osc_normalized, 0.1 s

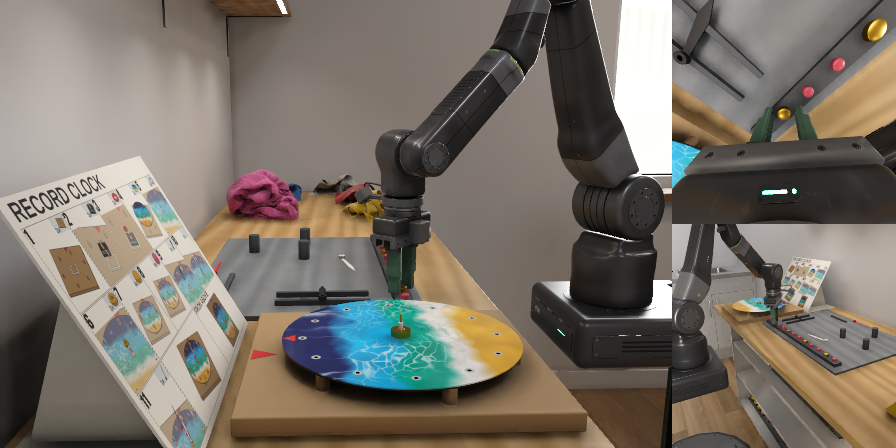R 470 98 35, 0 0 -100, -65 -76 0, 30. Base. Camera 607 1142 344, -2 -98 -19, -100 3 0

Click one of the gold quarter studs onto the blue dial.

[-0.003, 0.002, 0.000, 0.005, -0.004, 0.000, 0.79, 0.000, 0.000, 0.000]
